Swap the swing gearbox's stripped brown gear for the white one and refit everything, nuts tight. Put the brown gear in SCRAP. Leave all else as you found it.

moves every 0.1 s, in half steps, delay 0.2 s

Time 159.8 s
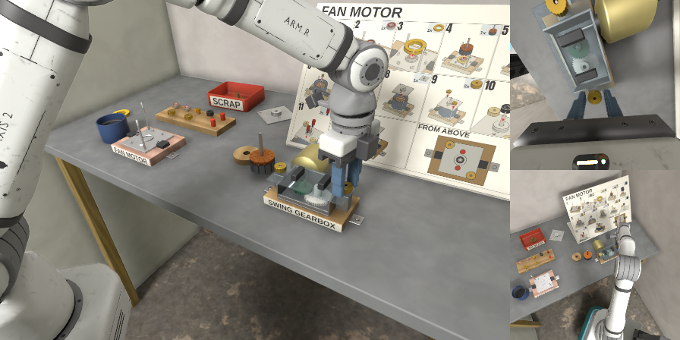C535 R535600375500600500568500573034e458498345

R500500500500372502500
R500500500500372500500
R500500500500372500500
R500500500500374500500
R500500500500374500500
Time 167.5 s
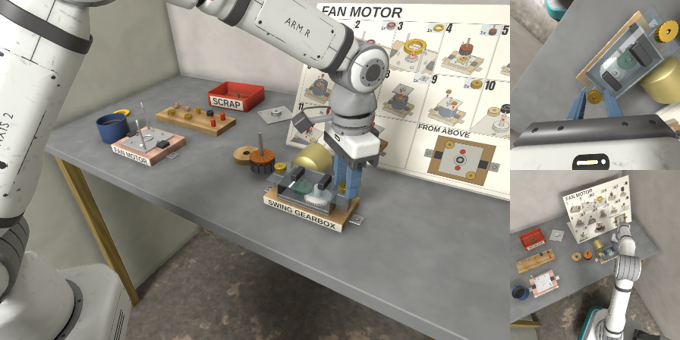C535 R535600375500600500465500594034e458498346

R500498500500464500500
R500500500
hold
hold
hold
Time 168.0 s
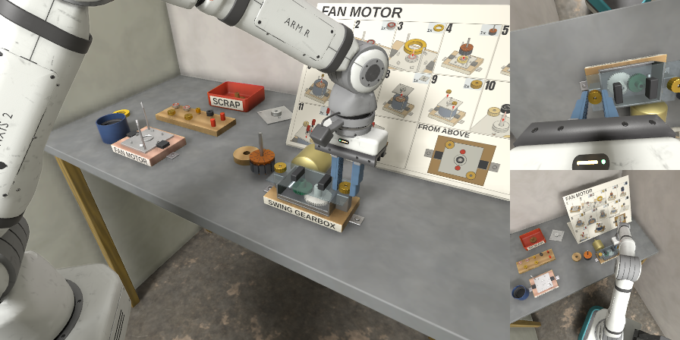C535 R535600375500600500423500563024e458498345

R498500502500516500500
R498500502500544500500
R498500502500576500500
R498500502500602500500
R498500502500618500500
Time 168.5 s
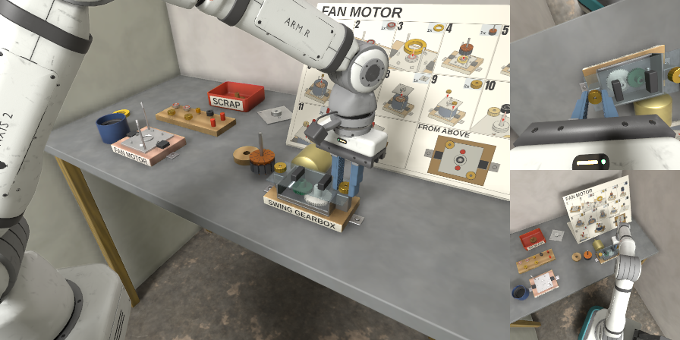C535 R535600375500600500436500577024e458498345

R500500502500624498500
R500500502500624498500
R500500502500624498500
R500500500500624498500
R500500500500624498500
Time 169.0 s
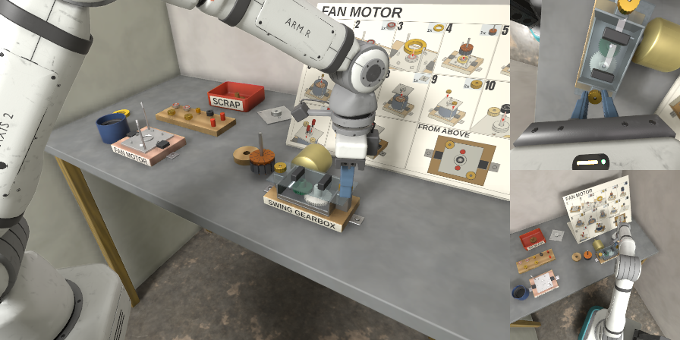C535 R535600375500600500532500595024e458499345

R500500500498624498500
R498500500498624498500
R498500500500616498500
R498500500500600498500
R498500500500576498500
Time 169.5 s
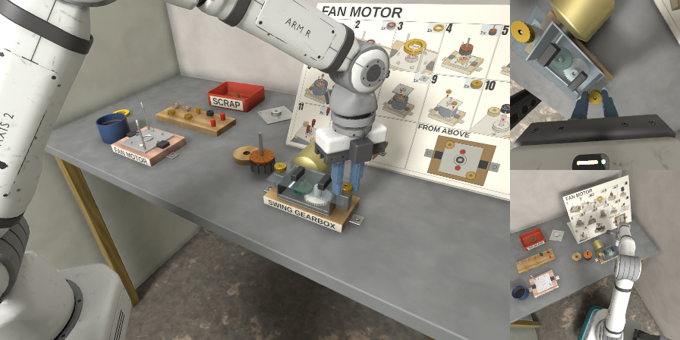C535 R535600375500600500598500517024e458499345

R498500500500542498500
hold
R498500500498508500500
hold
hold
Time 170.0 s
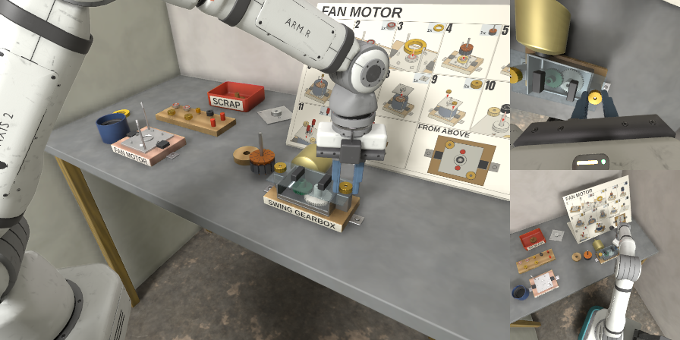C535 R535600375500600501597500477024e458498345

hold
R498500500500506500510
hold
hold
hold
R500492500
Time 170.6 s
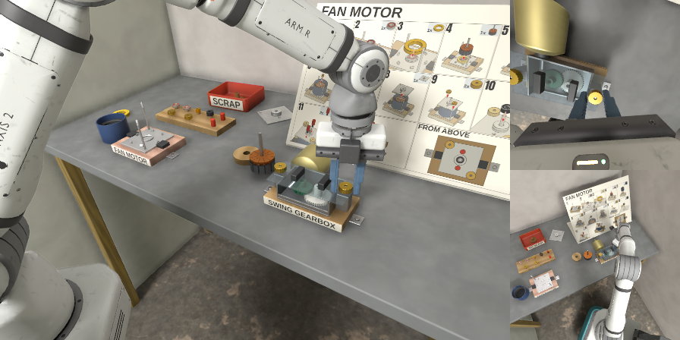C535 R534600375500600500597500475033e458498345

R500480500
R500460500505506493526
R498442502516518484500
R490428499529530474500
R477426495534536471500
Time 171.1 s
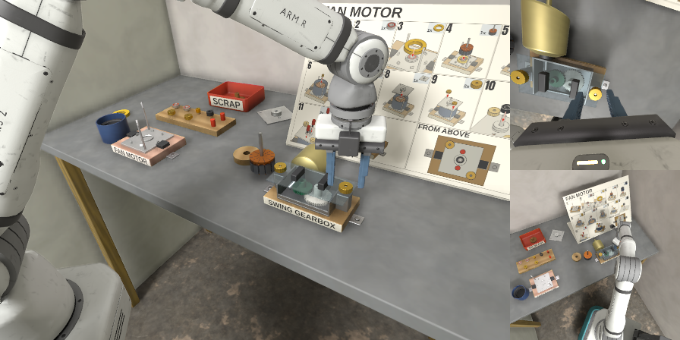C535 R535595375503600503596498472047e456497345

R462432491539538473500
R450440487541536474500
R441446484543534476500
R439450482543532478500
R447458483538526483500
